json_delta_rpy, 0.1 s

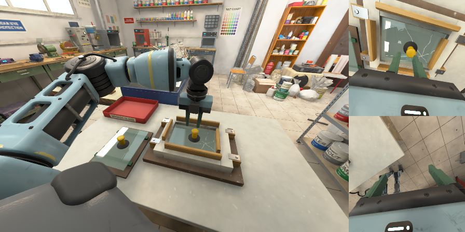R 429 -349 197, 0 0 -100, 0 -100 0, 110. L 535 198 127, 0 0 -100, 34 -94 0, 32. Base. Camera 193 50 427, 66 46 -59, 57 -82 0

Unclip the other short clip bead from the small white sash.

{"left": {"position": {"x": 8.5, "y": -21.4, "z": -0.8}}}
